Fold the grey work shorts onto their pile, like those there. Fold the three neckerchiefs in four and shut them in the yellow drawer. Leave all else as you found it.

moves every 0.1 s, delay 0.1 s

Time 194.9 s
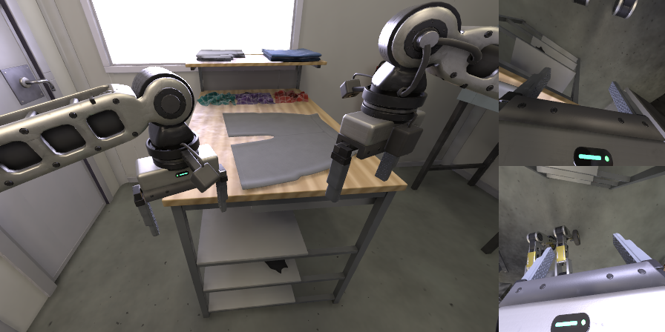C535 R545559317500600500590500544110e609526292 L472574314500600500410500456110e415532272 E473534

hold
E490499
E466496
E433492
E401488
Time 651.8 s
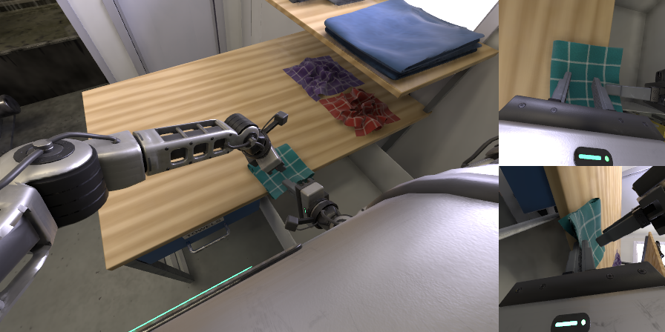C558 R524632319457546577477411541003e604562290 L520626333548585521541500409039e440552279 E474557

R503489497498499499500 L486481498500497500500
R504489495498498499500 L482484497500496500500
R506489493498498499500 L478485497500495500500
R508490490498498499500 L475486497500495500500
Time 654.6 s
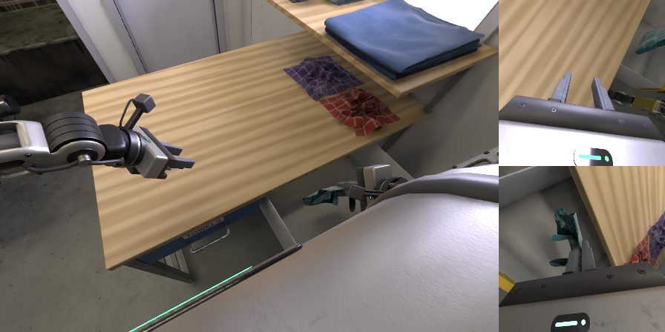C558 R559623311474582551488444582003e614520289 L461601319543580542570500428039e385532252 E474557

R512506504492509500500 L492498496501499499500e495497492
R512506505492510501500 L491498496e495496492
R512506505492510501500 L491498496501499499500e494498490
R512506505492509500500 L491498495e494499490
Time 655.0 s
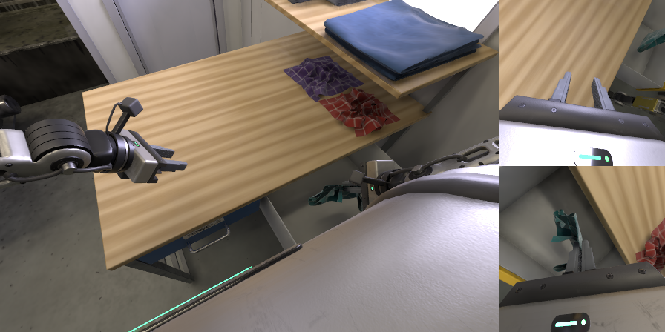C558 R564626312480587544500455589003e614518288 L457601317543579544571500430039e383531248 E474557

R512506505492509500500 L491497496501499499500e495497491
R512507505492510500500 L491498496501498499500e495500490
R512506505491510500500 L491498496e494499489
R512506504492510500500 L491499495
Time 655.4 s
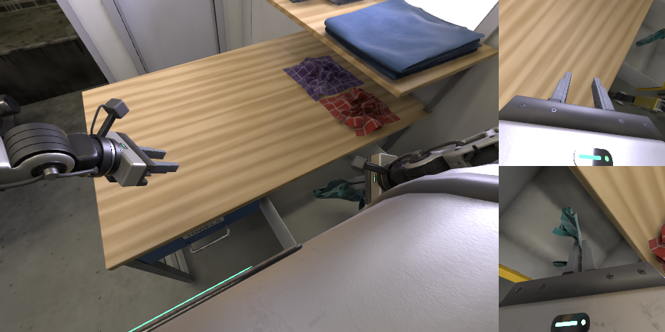C558 R569629315486592536514466593003e614516289 L453599316544577546572500431039e380530244 E474557

R513505505494510500500 L491498496501499499500
R513505506496511499500 L491498495
R513506506497512498500 L491499495
R513506506498512498500 L491498495501500499500
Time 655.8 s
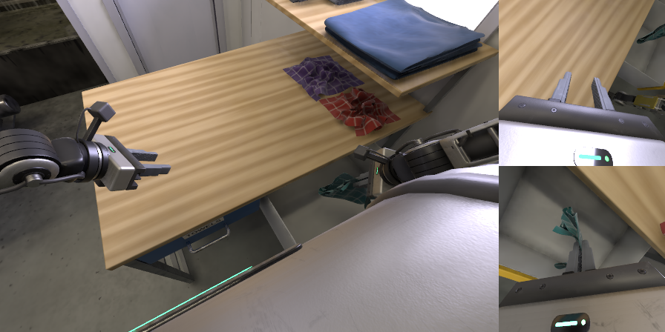C558 R574631317491595529528474593003e613516290 L449598314544576547573500432039e378530239 E474557

R513506507499512498500 L492498496
R513506507499512498500 L491499496
R513506507499513497500 L491499496501500499500
R514506507499513497500 L491498495
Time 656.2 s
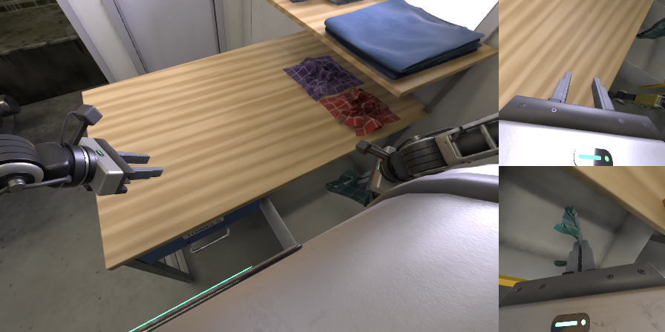C558 R580634320499596528543475587003e613518290 L445598312545576548573500432039e376529235 E474557

R514505507499512498500 L492498495501500499500
R513506508499512498500 L492498496
R513507508499512498500 L492499496501500499500
R514507507499512497500 L492499496
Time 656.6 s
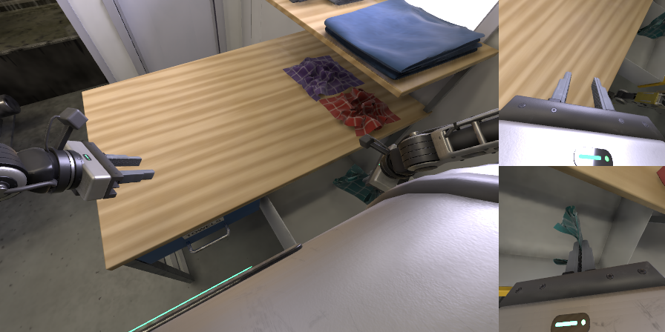C558 R586636323507596526558475578003e613521290 L442597310546574549573500432039e375529230 E474557

R514506507499512497500 L492499495e498497492
R514506507499513498500 L492498496501500499500e498495492
R514507508499513498500 L492499496
R514507507499512498500 L492499496501500499500
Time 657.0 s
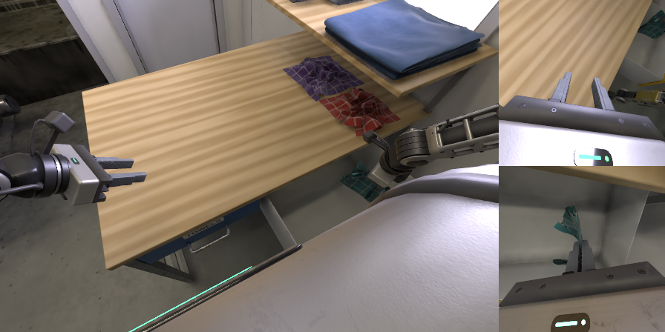C558 R592639326515596522570474566003e613524291 L438597308547573550573500432039e374528227 E474557

R514507507499512497500 L492499496
R514507507499512497500 L493499496501500499500
R513507507499511498500 L493499497
R511506506500509498500 L494499497
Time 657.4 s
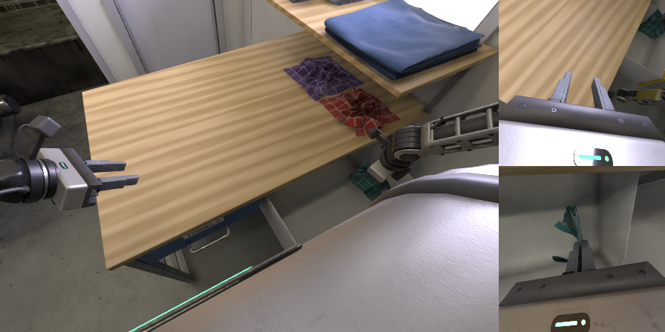C558 R598642329522596517580472553003e613529291 L435596306547572551573500432039e373528222 E474557

R508504505500507498500 L495499498501500500500
R505503503500505499500 L497500499
R503501502500503500500
hold
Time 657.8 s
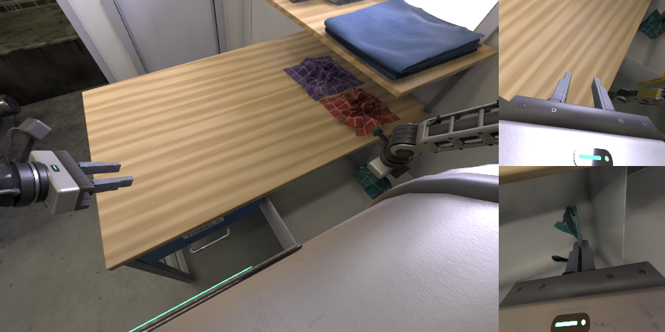C558 R601644331526596514585471544003e613532291 L433596306548571552573500432039e373528220 E474557

hold
L500500499
hold
hold
